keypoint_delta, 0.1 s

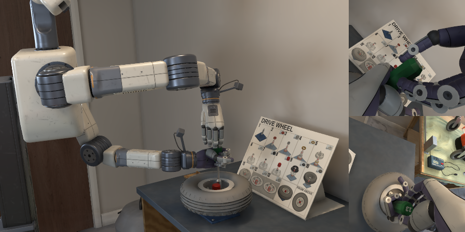R 125 454 1463, 0 94 33, 2 33 -94, 25, tips 15 27 124, 21 68 125, 4 67 125, -13 62 122, -27 65 110. L 180 506 1431, 88 3 -48, -48 -5 -88, 14, tips 15 -7 125, 20 -37 70, 5 -36 69, -10 -33 63, -21 -38 54. Base. Camera 1562, -1 24 97, 100 6 0

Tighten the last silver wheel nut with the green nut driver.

R499500500501505487500495516t502513497i499489497m500495498r500500500l500500500 L501499501495500492501500499t500500500i500497496m500497495r501497495l500501500 B500500500
